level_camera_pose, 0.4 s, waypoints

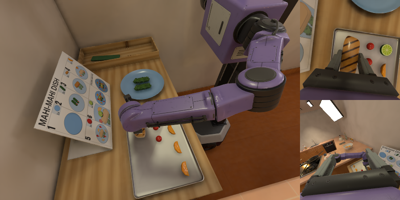R 74 39 632, -12 7 -99, -99 10 13, 94. L -89 542 317, -6 91 40, 99 -1 16, 49. Camera 593, -5 77 64, 100 7 0
R518510408488507401401510513094 L478636329494591540599499516049

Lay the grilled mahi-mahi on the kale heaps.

R519510408 L478629373492591540598500520047
